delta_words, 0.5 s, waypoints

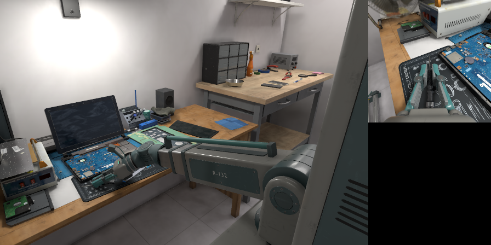R -327 554 744, -87 44 -20, -23 0 97, 10. Base. Camera 576, 0 38 92, 100 -1 0

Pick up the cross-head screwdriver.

R left 1 tipright 3 open 6
